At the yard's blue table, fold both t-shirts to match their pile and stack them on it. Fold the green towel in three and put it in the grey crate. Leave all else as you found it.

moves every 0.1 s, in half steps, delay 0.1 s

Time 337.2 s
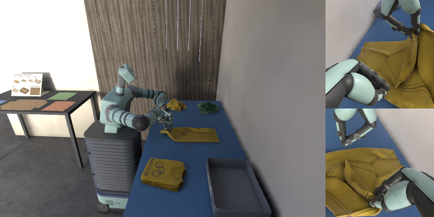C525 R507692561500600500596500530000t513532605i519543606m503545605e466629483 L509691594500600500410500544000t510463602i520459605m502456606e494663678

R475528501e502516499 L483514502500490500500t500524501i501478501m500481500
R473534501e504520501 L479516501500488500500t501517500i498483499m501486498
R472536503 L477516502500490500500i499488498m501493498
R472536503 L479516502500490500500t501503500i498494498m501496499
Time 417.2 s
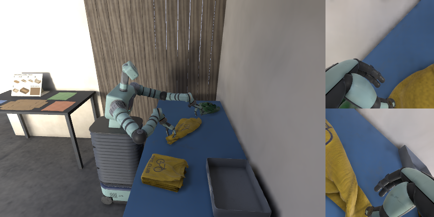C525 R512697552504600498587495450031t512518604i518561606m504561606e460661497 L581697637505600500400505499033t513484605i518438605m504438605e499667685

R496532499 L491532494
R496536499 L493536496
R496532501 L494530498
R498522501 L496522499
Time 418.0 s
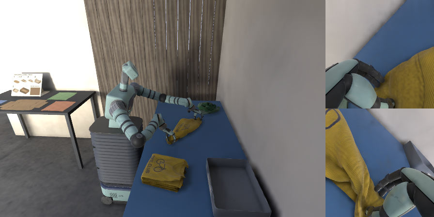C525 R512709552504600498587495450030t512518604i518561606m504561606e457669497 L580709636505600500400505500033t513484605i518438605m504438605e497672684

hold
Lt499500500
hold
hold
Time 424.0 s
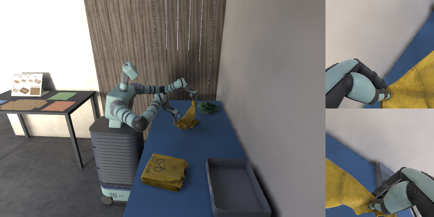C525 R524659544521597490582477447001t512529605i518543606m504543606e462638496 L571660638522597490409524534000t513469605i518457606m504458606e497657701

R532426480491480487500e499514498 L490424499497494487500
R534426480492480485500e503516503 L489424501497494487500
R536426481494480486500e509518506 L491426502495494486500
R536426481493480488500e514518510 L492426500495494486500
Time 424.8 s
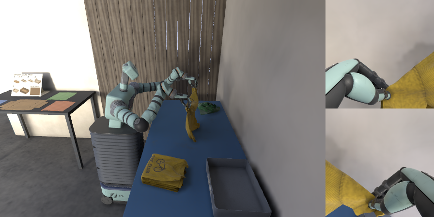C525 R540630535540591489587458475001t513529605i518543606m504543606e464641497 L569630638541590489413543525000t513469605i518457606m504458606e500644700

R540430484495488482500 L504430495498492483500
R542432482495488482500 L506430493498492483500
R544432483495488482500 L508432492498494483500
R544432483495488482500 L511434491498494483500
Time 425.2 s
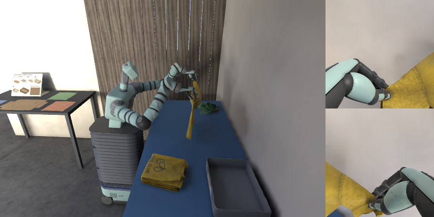C525 R551612531553584490583446486001t513530605i518543606m504543606e468639500 L571612636554584491418555519000t513469605i518457606m504458606e501637696

R543432485496488482500 L513434489498492483500
R543434485496490482500 L513434489498492483500
R536446489496492484500 L511446491500494485500
R525462492497492489500 L508462494499496487500
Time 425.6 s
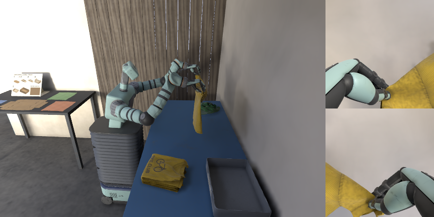C525 R561600527562578492578437494001t513530605i518543606m504543606e472634505 L574600634563578493424563514000t513469605i518457606m504458606e502630689

R513478497498496493500 L503478497
hold
hold
hold
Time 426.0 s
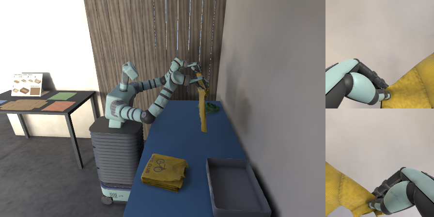C525 R565595526566574493574433498001t513530605i518543606m504543606e474632508 L576595633567574494427567513000t513469605i518457606m504458606e502627687

hold
hold
hold
hold
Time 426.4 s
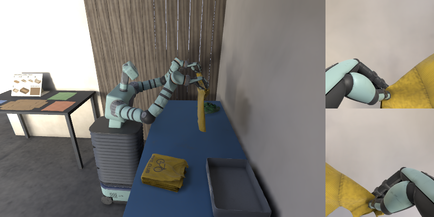C525 R565595526567574493574433497001t513530605i518543606m504543606e474632507 L576595633567574494427567513000t513469605i518457606m504458606e502628687

hold
hold
hold
hold
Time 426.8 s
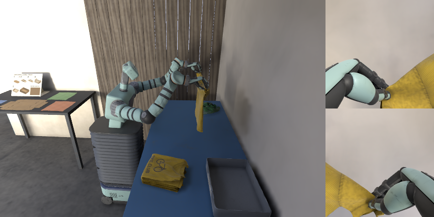C525 R565595526567574493574433497001t513530605i518543606m504543606e474632507 L576595633567574494427567513000t513469605i518457606m504458606e502628687

hold
hold
hold
hold
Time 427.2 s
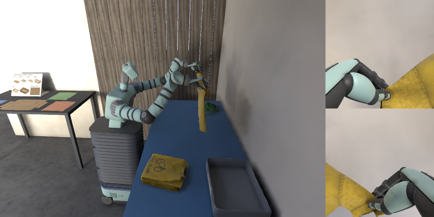C525 R565595526567574493574433497001t513530605i518543606m504543606e474632507 L576595633567574494427567513000t513469605i518457606m504458606e502628687

hold
hold
hold
hold
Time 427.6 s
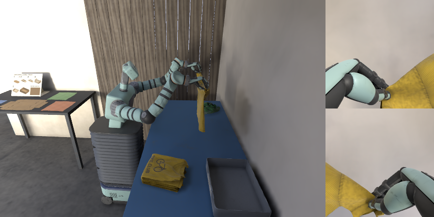C525 R565595526567574493574433497001t513530605i518543606m504543606e474632507 L576595633567574494427567513000t513469605i518457606m504458606e502628687

hold
hold
hold
hold
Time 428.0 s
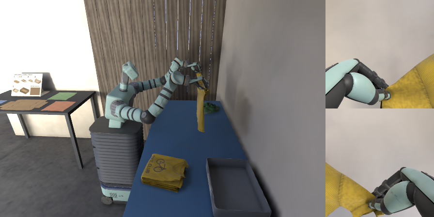C525 R565595526567574493574433497001t513530605i518543606m504543606e474632507 L576595633567574494427567513000t513469605i518457606m504458606e502628687

hold
hold
hold
hold
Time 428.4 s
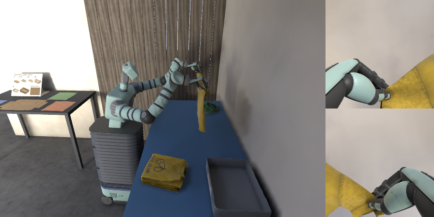C525 R565595526567574493574433497001t513530605i518543606m504543606e474632507 L576595633567574494427567513000t513469605i518457606m504458606e502628687

hold
R515498500499500498500 L514498502499500498500
R534500497500500494500 L534500499500500494500
R551508497500500492500 L551508497500500492500
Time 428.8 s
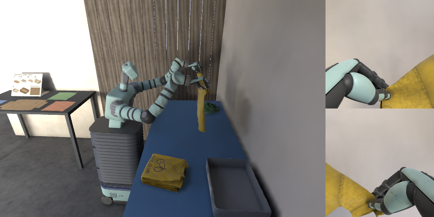C525 R568595526567573493574432498001t513530605i518543606m504543606e475632508 L578595633568573493428568513000t513469605i518457606m504458606e502628687

R559514495499500489500 L561514496499500489500
R559518497497500487500 L561518496497500487500
R555522496499500487500 L555524496499500487500
R551526497499500487500 L551528497499500487500
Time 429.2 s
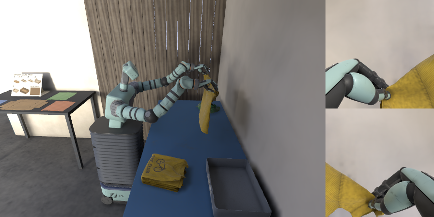C525 R581599524573568492568427498001t513530605i518543606m504543606e479634513 L592599631573568493433573512000t513469605i518457606m504458606e503629683

R548530499499500489500 L548530499499500489500
R546540498498500491500 L546540498498500491500
R542548497 L542548497
R525554499 L525554499e503520490
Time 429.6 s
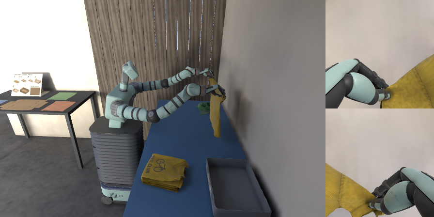C525 R593608523577563492563423499001t513530605i518543606m504543606e482637518 L604607630577563492438578512000t513469605i518457606m504458606e504632678

R506556502500500500500 L506556502500500500500
R485554502500500506500 L487556503500500506500
R472554505501500511500 L472556505501500511500
R463552507501500511500 L463552507501500511500
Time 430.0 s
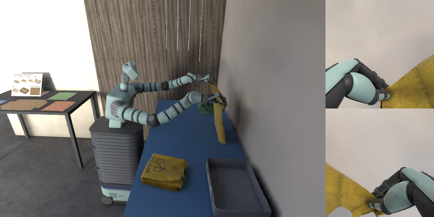C525 R594621523575566492566425499001t513530605i518543606m504543606e482644517 L605621630576565493436576512000t513469605i518457606m504458606e504639680

R459550505501500511500 L459550505501500511500
R453544504501500511500 L453546504501500513500
R449542505501500513500 L449542505501500513500e492528529
R447540506501500513500 L447542506501500511500
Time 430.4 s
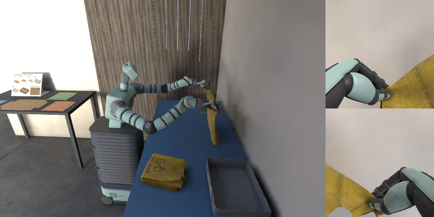C525 R586631524570571493571429498001t513530605i518543606m504543606e476653511 L597631631571571493430571512000t513469605i518457606m504458606e503648686

R446540508501498511500 L447542506501500513500
R448540507503498513500 L448542507501500513500
R451542505502500515500e471514476 L450542507503500513500
R451542505500500515500 L453542506502500515500
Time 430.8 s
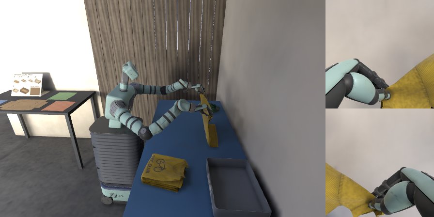C525 R573643525563578494578437497001t513530605i518543606m504543606e469660505 L584643632564577494424564513000t513469605i518457606m504458606e501655693

R449542505502500515500 L451542505502500515500
R449542505502500515500 L451542505500500515500
R451540505502500515500 L451540505500500516500
R450540507502500515500 L451540505502500515500e489516516
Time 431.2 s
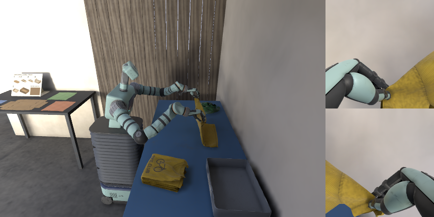C525 R562653526554584494584445496001t513530605i518543606m504543606e462663499 L573653633555583495418555514000t513469605i518457606m504458606e498661697

R451542505500500515500 L451542505502500515500
R451542505500500515500 L451542505502500515500
R451540505502500515500 L451540505502500515500
R451540505502500515500 L451540505500500515500
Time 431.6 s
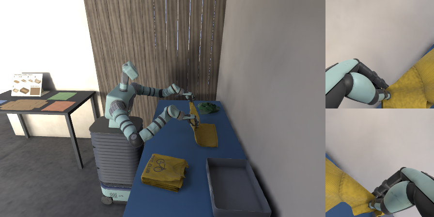C525 R552663527545589495589455496001t513530605i518543606m504543606e455666495 L563663634545589496412546514000t513469605i518458606m504458606e495666701

R451540505502498517500 L450542507500500515500
R451540505502500517500 L450542507502500517500
R450540507502500515500 L451540505502500517500
R451542505502500517500 L451542505502500517500
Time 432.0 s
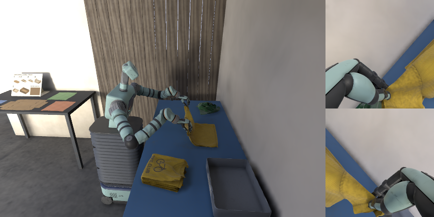C525 R541673528535594497594465495001t513530605i518543606m504543606e448667491 L552673636535594496407535515000t513469605i518458606m504458606e492671704

R451542505501500519500 L451542505502500517500
R451542505502500517500 L453542506502500517500
R451542505502500517500 L453542506502500517500
R451540505501500519500 L451542505503500519500
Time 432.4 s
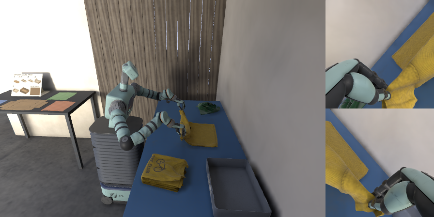C525 R530683530523597498597477495001t513530605i518543606m504543606e441667488 L541683637523597498404523515000t513469605i518458605m504458606e488676706

R451540505501500519500 L451540505503500519500
R451540505502500517500 L451540505502500517500m501514492
R451538505502500517500 L451540505502500517500
R448538507501500519500 L449540505501500519500
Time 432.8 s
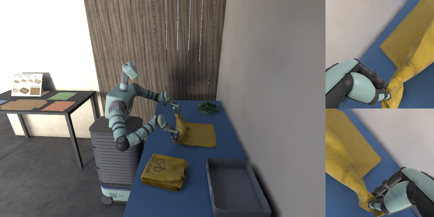C525 R519693531510600499599490495001t513530605i518543606m504543606e435667486 L530693638510599499402510515000t512469605i518458605m503458606e485680708

R448536507502498521500 L449538505502500521500
R449536505502500523500 L448536507502500523500
R449534505502500521500 L448534507502500521500
R459526505502500517500 L457526505502500517500t506460477
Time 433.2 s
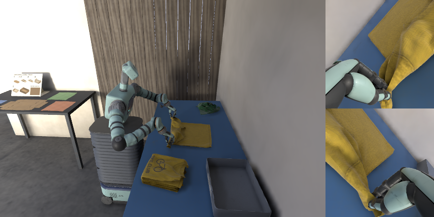C525 R507702532494600501600506495000t513530605i518543606m504543606e430665485 L518702639494600501401494515000t512470605i518458605m503459606e481682711

R470516502501500513500 L470514502501500513500i497524486
R485506502 L485506502
hold
R498496501499500502500
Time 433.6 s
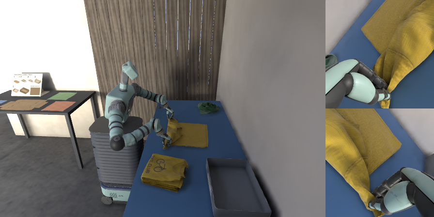C525 R502706533487599501599513495000t513530605i518543606m504543606e428664484 L513706639487599502402487515000t512470605i518458605m503458606e480683712

hold
hold
hold
hold
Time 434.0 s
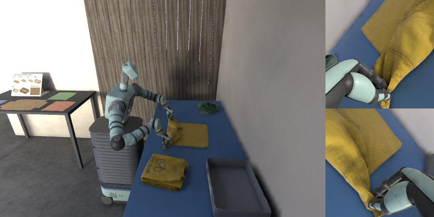C525 R502706533486599501599514495000t513530605i518543606m504543606e428664484 L513706639487599502402487515000t512470605i518458605m503458606e480683712

hold
hold
hold
hold
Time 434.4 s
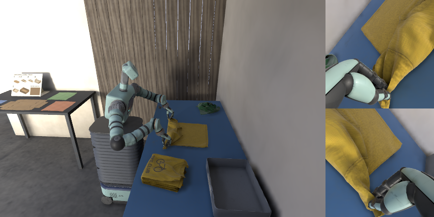C525 R502706532486599501599514495000t513530605i518543606m504543606e428664484 L513706639487599502402487515000t512470605i518458605m503458606e480683712

hold
hold
hold
hold
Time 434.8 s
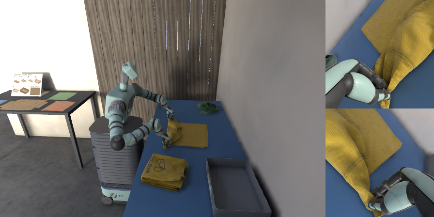C525 R502705533486599501599514495000t513530605i518543606m504543606e428664484 L513706639487599502402487515000t512470605i518458605m503458606e480683712

hold
hold
hold
hold
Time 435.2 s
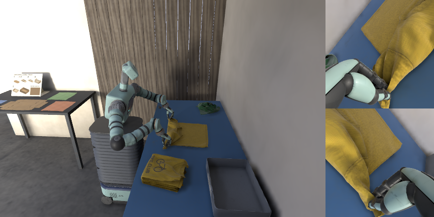C525 R502705533486599501599514495000t513530605i518543606m504543606e428664484 L513706639487599502402487515000t512470605i518458605m503458606e480683712

hold
hold
hold
Rt505537479i497476486m500487492 L498498501t505462479i497522487m501512492
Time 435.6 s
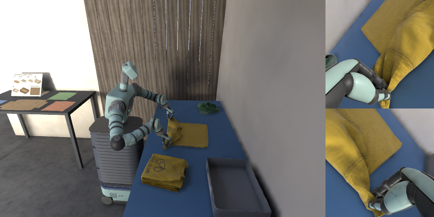C525 R502705532486599501599514495000t513529605i518542606m504543606e428664484 L513706639487599502402487515000t512470605i518458605m503458606e480683712

Rt503523489i498488494m500496496 Lt503477489i499510494m500503496
Rt500502498i499507499m499510499 Lt501499497i500492499m500490499
Rt500491500i500515500m499513500 Lt500510499i500484500m500484500
Rt501489500i501516500m499515500 Lt500513500i499483500m501484500
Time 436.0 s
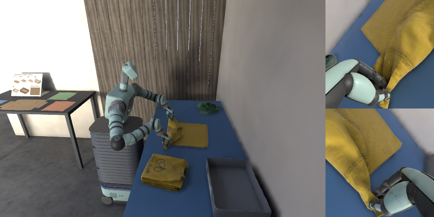C525 R502705533486599501599514495004t512530604i517546605m504547605e428664484 L513706639487599502402487515001t513468604i519455605m503454605e480683712

Rt500488500i501514499m500511500 Li499487500
Rt500495500i501505500m500505500 Lt500506500i499495500m500496500
Rm500501500 Lt500501500i499500500
R498498499i500498500 Lm500501500
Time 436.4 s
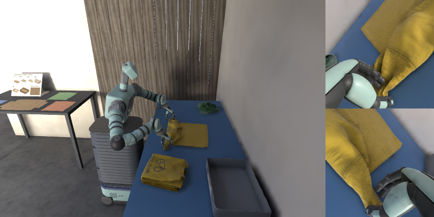C525 R502706532486599501599514495028t513519604i518560605m503560605e428664484 L513706639487599502402487515027t513480604i518440605m504440605e480683712

Rt500501500m500499500 L499498504m500501500
R497496497 L500498506
R497496495 L500496508
R496498491e492506500 L499496510
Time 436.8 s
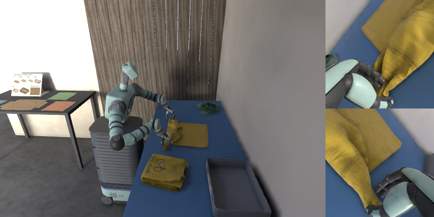C525 R502706532486599501599514495026t513520604i518559605m503559605e428663484 L513706640487599502402487515026t513480604i517441605m504441605e480683712

R495498486 L500496515
R495496488 L500496515
R496496493
L499498504
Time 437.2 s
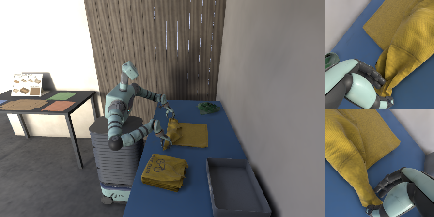C525 R501706529486599501599514495026t513520604i518559605m503559605e426663483 L513706643487599502402487515026t513480604i517442605m504441605e478682715

hold
hold
hold
hold
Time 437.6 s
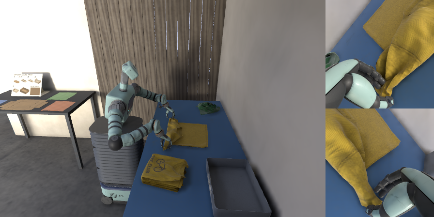C525 R501706529486599501599514495026t513520604i518559605m503559605e425663483 L513706643487599502402487515026t513480604i517442605m504441605e478682715

R495484488 L501484513
R494472478 L504472524
R493464479501502502500 L504464524499500502500
R497462487501504504500 L506462516501500504500
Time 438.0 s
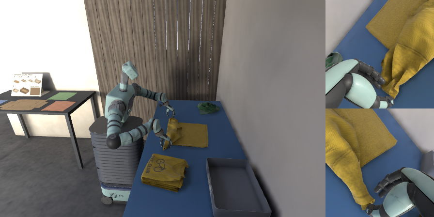C525 R500702526486599501599514495026t513520604i518559605m503559605e424659482 L514702646487599502402486515026t513480604i517442605m504441605e478680717

R507464504500506506500 L517464498502502507500
R518468519499508510500 L529468479503504511500
R526472534501510511500 L539472463503504511500
R532476544501510511500 L548474453501502511500
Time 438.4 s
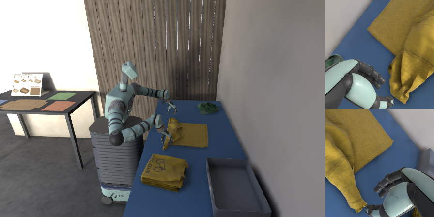C525 R503695528480598503597520490026t513520604i518559605m503559605e429654482 L519695644480598504404480517026t513480604i517442605m504441605e484673716

R536478549501510511500 L550478447501502511500e546488432
R538480552501510511500 L546482446501504511500e540494428
R536488551501508511500 L539488446502504509500
R535494547501506511500 L533494449502502509500
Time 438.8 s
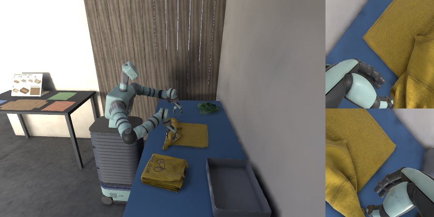C525 R511691538471596505594529483026t513520604i518559605m503559605e446655487 L530691632471596506406471518026t513480604i517442605m504441605e494668701

R534500544501504511500 L524502449502502509500
R533508546504502509500 L521510448502500509500
R535514547504500509500 L517516446500500508500
R535518545502500509500e551526549 L513518445500500508500
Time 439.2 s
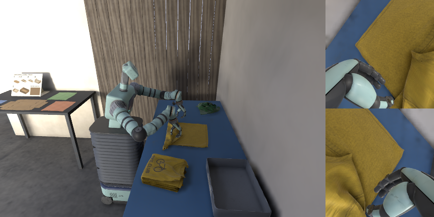C525 R519693548463593508591538481026t513520604i518559605m503559605e460656496 L535693620464593508409463518026t513480604i517442605m504441605e499666687

R529516537502500507500 L508518456500500506500
R518512526501500504500 L504514470501500504500
R506506514 L498506485
hold
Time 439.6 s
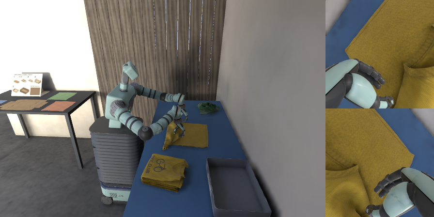C525 R525697555458590508588543481026t513520604i518559605m503559605e469660504 L537697611459591509411458518026t513480604i517442605m504441605e501666676

hold
hold
hold
hold
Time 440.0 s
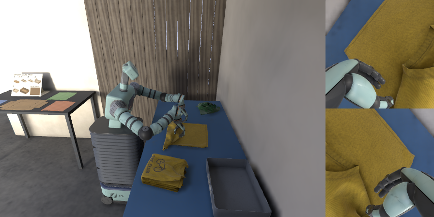C525 R525697555459591509589542481026t513520604i518559605m503559605e469660504 L537697611459591509411458518026t513480604i517442605m504441605e500666676

R498506501 L493506502
R497516503 L484516504e492522500
R497522503 L480524505
R497526503 L480526505
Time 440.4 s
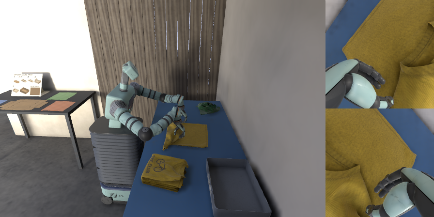C525 R525700555459591509589542481026t513520604i518559605m503559605e469662505 L535700612459591509411458518026t513480604i517442605m504441605e500669676

R498524501 L484524504
R497520503 L487518503
R495514503 L491514502
R496510501 L493510502
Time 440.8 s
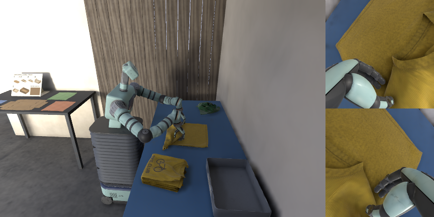C525 R525705556458591509589542481026t513520604i518559605m503559605e468665505 L532705612459591509411458518026t513480604i517442605m504441605e498673678

R493504502 L491504504
R491500504 L488500505
R487498503 L484498504
R484496504 L484498504
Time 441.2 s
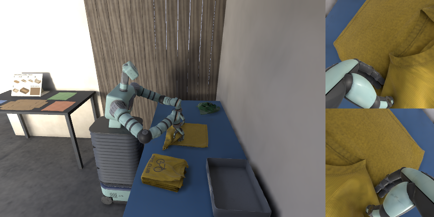C525 R523707556459591509589542481026t513520604i518559605m503559605e467666505 L531707613459591509411458518026t513480604i517442605m504441605e497674679

R486496505 L487496503
R489498503 L489496501
hold
hold
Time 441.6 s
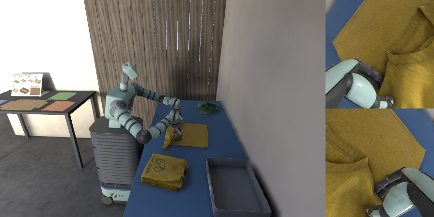C525 R521707556459591509589542481026t513520604i518559605m503559605e466666504 L528707613459591509411458518026t513480604i517442605m504441605e497674680

R498496501
hold
hold
Rt500502500m500498500 Lt500498500i500501500m500502500
